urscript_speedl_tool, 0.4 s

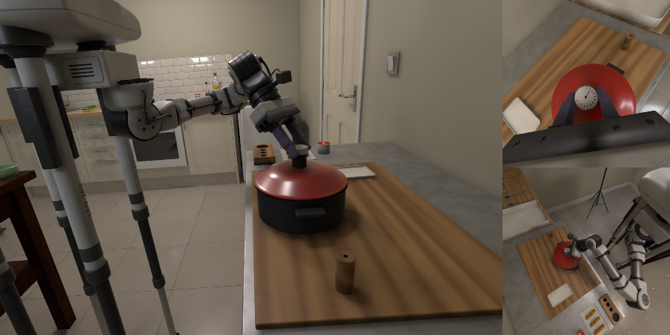R 92 178 581, 48 77 -41, -66 1 -75, 38. Camera 345, -3 34 94, 100 7 0

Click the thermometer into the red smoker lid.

speedl(in_tool([-0.007, 0.001, 0.008, 0.00, 0.00, 0.00]), a=5)
rq_move(104)
